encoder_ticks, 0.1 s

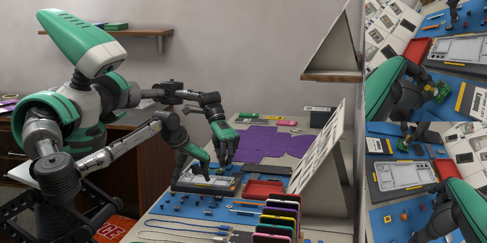R joints 85 56 -60 118 80 -73 16, 504 -107 62, -9 1 -100, 71 70 -6, 70, tips 15 -12 123, 16 101 125, 6 43 74, -10 40 67, -21 39 59. L joints 94 60 -75 114 81 -55 10, 546 115 47, 3 -7 -100, -70 71 -7, 4, tips 14 -37 125, 25 -55 126, 7 -56 126, -10 -43 56, -22 -41 51. Torso joints 129. Base. Camera 907 -1483 614, -29 92 -25, 96 29 -2
3016,2681,1362,3395,2957,1223,2231,70,15,-12,123,16,101,125,6,43,74,-10,40,67,-21,39,59,3116,2728,1197,3350,2968,1417,2166,4,14,-37,125,25,-55,126,7,-56,126,-10,-43,56,-22,-41,51,129,0,0,2048

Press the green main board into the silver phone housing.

3016,2681,1361,3394,2957,1223,2230,70,15,-12,123,15,106,123,6,43,74,-10,40,67,-21,39,60,3139,2707,1213,3339,2984,1384,2174,0,15,-54,118,21,-42,120,6,-50,123,-10,-43,56,-21,-41,52,130,0,0,2048
